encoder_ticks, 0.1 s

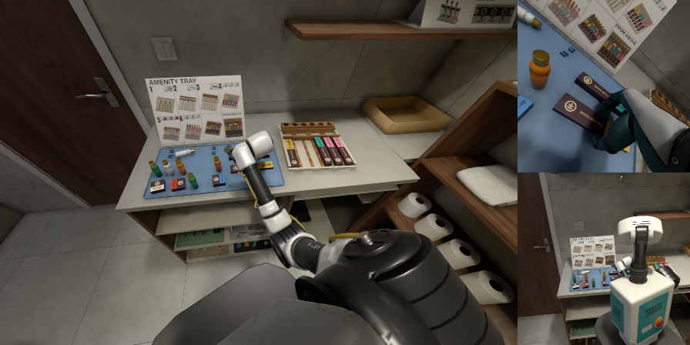R joints 24 7 102 -7 -88 20, 537 -304 31, 0 0 -100, 93 -38 0, 51, tips 15 14 125, 23 79 126, 7 80 126, -10 40 66, -21 39 60. Torso joints 332. Base. Head -32 47. Camera 82 -45 579, 55 -36 -76, -52 -85 2
2319,2122,3205,1968,1045,2272,51,15,14,125,23,79,126,7,80,126,-10,40,66,-21,39,60,332,0,0,2048,1689,2580

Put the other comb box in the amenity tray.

2308,2122,3193,1967,1068,2275,51,15,14,125,23,79,126,6,80,126,-10,40,65,-21,39,60,332,0,0,2048,1689,2580
